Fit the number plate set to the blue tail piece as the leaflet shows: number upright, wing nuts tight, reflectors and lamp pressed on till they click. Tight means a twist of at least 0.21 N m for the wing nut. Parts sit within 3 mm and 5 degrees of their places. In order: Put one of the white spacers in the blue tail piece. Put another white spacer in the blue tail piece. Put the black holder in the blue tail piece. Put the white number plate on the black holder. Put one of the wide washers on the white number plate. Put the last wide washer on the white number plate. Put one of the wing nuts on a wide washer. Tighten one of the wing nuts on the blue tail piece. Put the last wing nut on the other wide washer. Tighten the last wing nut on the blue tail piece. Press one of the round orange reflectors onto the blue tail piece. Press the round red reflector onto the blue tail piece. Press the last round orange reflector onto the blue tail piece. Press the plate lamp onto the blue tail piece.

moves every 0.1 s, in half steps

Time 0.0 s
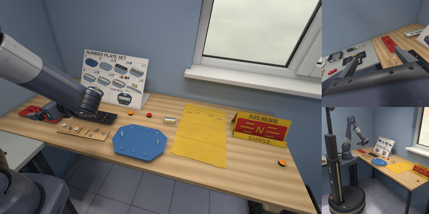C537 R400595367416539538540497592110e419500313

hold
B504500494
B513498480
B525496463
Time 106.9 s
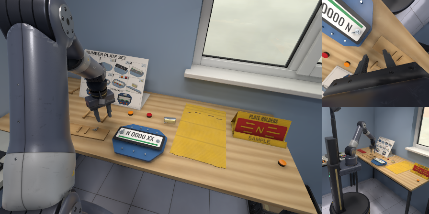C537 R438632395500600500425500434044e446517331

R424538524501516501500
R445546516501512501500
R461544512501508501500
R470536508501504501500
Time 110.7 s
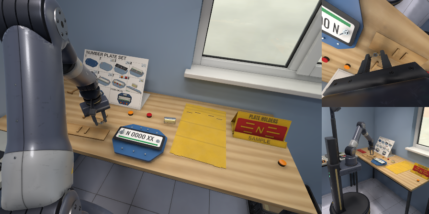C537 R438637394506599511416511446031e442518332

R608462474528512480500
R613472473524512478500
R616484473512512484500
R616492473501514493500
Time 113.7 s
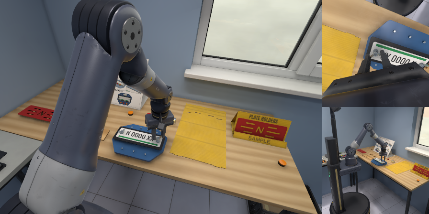C537 R503641376500600499406500465031e478518327

hold
R499500499
R499504499
R500508497
R501508499
R500508500
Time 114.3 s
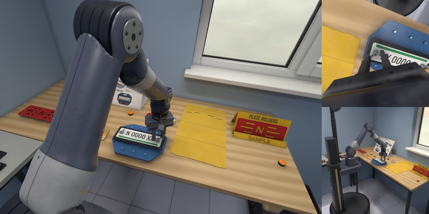C537 R503642376500600499406499465031e479519327

R500508500
R500508497
hold
R501500499
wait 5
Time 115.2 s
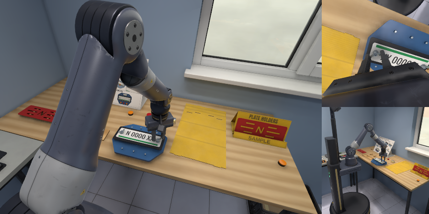C537 R503643376500600499406500465031e479520328

R500500497500500500513
hold
hold
R500498500
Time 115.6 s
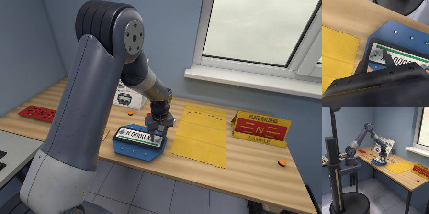C537 R504643376500600499406499465044e479520328

hold
hold
R517500480
R532502467
R527500481
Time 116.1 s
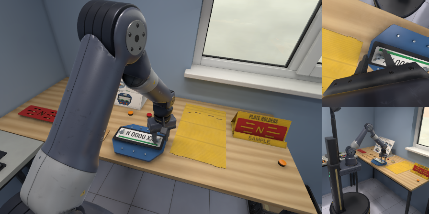C537 R507643373500600499406499465044e481519326

R510498501
R496500513
R490500516
R486498520500494500500
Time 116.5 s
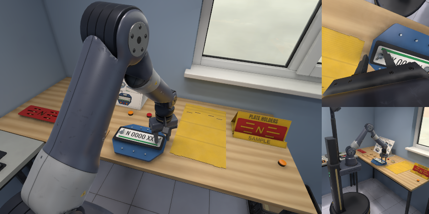C537 R507643375500600499406499465044e481520327

R485498524500488500500
R488500530500488500500
R495500531500488500500
R502500527501486499500
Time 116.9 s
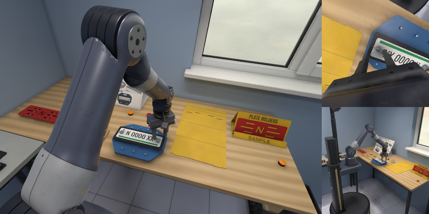C537 R505643381500600499410499457044e480522331

R507500521503486500500
R516498515501488501500
R521498510500488500500
R523498502501488499500
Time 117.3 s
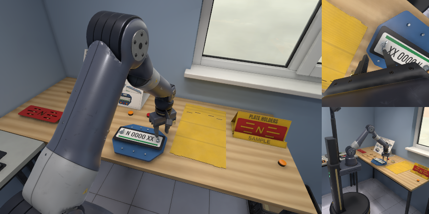C537 R508644385500600499415499448044e481524332

R524498493501488499500
R522498486500486500500
R518500478500486500500
R514500474500486500500
